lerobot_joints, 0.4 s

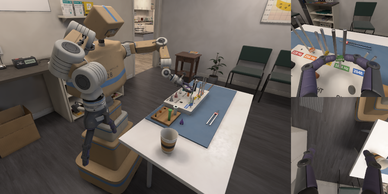R joints 138 14 124 67 66 57 100, 418 -527 251, 0 0 -100, 0 100 0, 126, tips 0 -74 146, 0 74 147. L joints 106 31 -126 103 -34 -55 -116, 611 249 135, 89 6 -46, 9 -100 4, 19, tips 0 19 131, 0 -17 131. Torso joints 382. Base. Camera 692 -802 634, -35 80 -49, 91 41 2
{"right_j1.pos": 138.3, "right_j2.pos": 14.0, "right_j3.pos": 123.6, "right_j4.pos": 67.0, "right_j5.pos": 65.6, "right_j6.pos": 56.7, "right_j7.pos": 99.9, "right_grip.pos": 100, "right_thumb_x.pos": 0.0, "right_thumb_y.pos": -74.4, "right_thumb_z.pos": 146.1, "right_index_x.pos": 0.0, "right_index_y.pos": 73.6, "right_index_z.pos": 146.7, "left_j1.pos": 106.4, "left_j2.pos": 31.0, "left_j3.pos": -125.7, "left_j4.pos": 103.4, "left_j5.pos": -33.8, "left_j6.pos": -55.2, "left_j7.pos": -116.3, "left_grip.pos": 15, "left_thumb_x.pos": 0.0, "left_thumb_y.pos": 19.2, "left_thumb_z.pos": 131.4, "left_index_x.pos": 0.0, "left_index_y.pos": -16.7, "left_index_z.pos": 130.9, "t1.pos": 381.9, "forward.pos": 0.0, "left.pos": 0.0, "turn_left.pos": 0.0}

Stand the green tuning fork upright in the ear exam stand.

{"right_j1.pos": 138.2, "right_j2.pos": 14.0, "right_j3.pos": 123.5, "right_j4.pos": 67.1, "right_j5.pos": 65.8, "right_j6.pos": 56.6, "right_j7.pos": 99.9, "right_grip.pos": 100, "right_thumb_x.pos": 0.0, "right_thumb_y.pos": -74.4, "right_thumb_z.pos": 146.1, "right_index_x.pos": 0.0, "right_index_y.pos": 73.6, "right_index_z.pos": 146.8, "left_j1.pos": 100.2, "left_j2.pos": 26.5, "left_j3.pos": -129.1, "left_j4.pos": 95.5, "left_j5.pos": -16.9, "left_j6.pos": -61.1, "left_j7.pos": -129.5, "left_grip.pos": 4, "left_thumb_x.pos": 0.0, "left_thumb_y.pos": 0.2, "left_thumb_z.pos": 119.2, "left_index_x.pos": 0.0, "left_index_y.pos": 10.2, "left_index_z.pos": 111.9, "t1.pos": 382.9, "forward.pos": 0.0, "left.pos": 0.0, "turn_left.pos": 0.0}
